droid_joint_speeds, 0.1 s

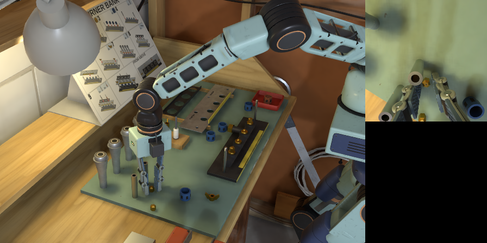R joints -56 63 -34 76 39 52 52, 511 355 33, 0 0 -100, -62 -78 0, 24. Torso joints 379. Base. Camera 55 1199 835, 34 -78 -53, -91 -41 2

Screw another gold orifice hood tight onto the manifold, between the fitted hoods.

[-0.01, 0.01, -0.01, -0.01, 0.01, 0.01, 0.08, 1.00, 0.000, 0.000, 0.000, 0.00]
